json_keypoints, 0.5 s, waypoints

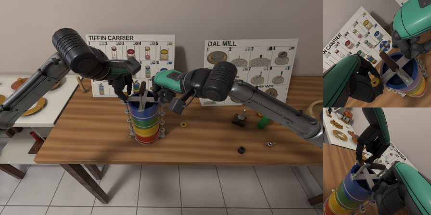R 472 12 212, 25 26 -93, 66 66 36, 0, tips 21 44 80, 17 51 125, 6 44 74, -10 40 66, -22 38 60. L 477 113 221, 1 -1 -100, -97 26 -1, 3, tips 15 -37 122, 16 -67 125, 7 -45 70, -9 -41 63, -21 -39 57. Base. Head 0 42. Camera 111 0 543, 70 0 -72, 0 -100 0
{"right": {"points": [441.9, -18.9, 324.2, 465.3, 5.6, 208.7, 478.4, 18.9, 215.9], "thumb": [21.1, 43.9, 80.3], "index": [16.7, 50.9, 125.3], "middle": [6.0, 43.8, 74.2], "ring": [-10.0, 39.8, 66.1], "little": [-22.3, 38.3, 60.1]}, "left": {"points": [475.9, 113.8, 340.6, 465.6, 115.9, 220.5, 488.2, 109.9, 220.7], "thumb": [15.4, -37.3, 122.5], "index": [16.0, -66.9, 125.5], "middle": [6.9, -44.7, 70.5], "ring": [-9.3, -40.7, 63.1], "little": [-21.2, -39.4, 57.1]}, "base": [0.0, 0.0, 0.000], "head": [0.000, 0.734]}

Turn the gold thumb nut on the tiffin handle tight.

{"right": {"points": [444.5, -19.0, 313.8, 466.5, 3.5, 197.6, 479.8, 16.8, 204.4], "thumb": [21.5, 44.1, 80.1], "index": [16.7, 51.0, 124.4], "middle": [6.0, 43.7, 74.5], "ring": [-9.9, 39.9, 66.0], "little": [-22.4, 38.2, 60.9]}, "left": {"points": [475.7, 114.7, 339.9, 466.6, 116.7, 219.8, 486.1, 111.5, 219.9], "thumb": [7.7, -44.0, 121.5], "index": [23.1, -52.3, 122.2], "middle": [6.8, -44.7, 69.7], "ring": [-9.3, -40.7, 63.2], "little": [-20.9, -39.4, 57.2]}, "base": [-0.3, 0.0, 0.000]}
